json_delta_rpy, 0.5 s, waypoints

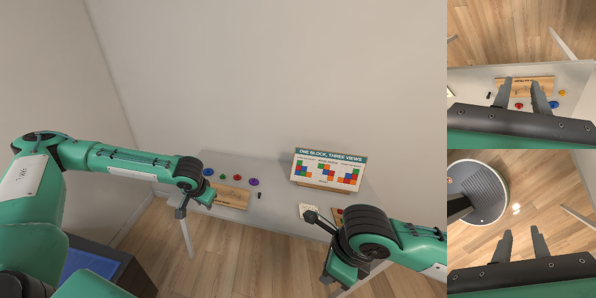R 385 -166 1003, 0 1 -100, 94 -34 0, 32. L 464 225 1006, 26 -4 -97, 17 99 1, 32. Base. Head 20 34. Camera 139 31 1510, 77 28 -57, 34 -94 0

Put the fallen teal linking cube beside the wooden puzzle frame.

{"right": {"position": {"x": -0.7, "y": -0.5, "z": -0.1}, "rotation": {"roll": 0.1, "pitch": 0.0, "yaw": 0.0}}, "left": {"position": {"x": -0.4, "y": 0.0, "z": 0.2}}, "base": {"forward": 101.4, "left": 27.5, "turn_left": -2.7}}
